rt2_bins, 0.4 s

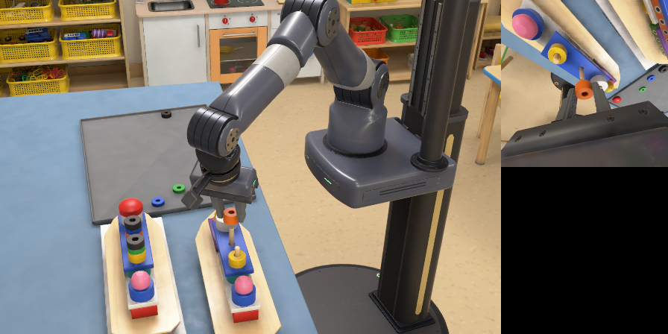R 497 309 188, -21 -27 -94, 78 -62 0, 30. Base. Camera 794 1232 865, -29 -81 -51, -94 34 0

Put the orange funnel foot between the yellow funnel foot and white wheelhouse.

0 128 128 123 128 128 128 210 128 128 128
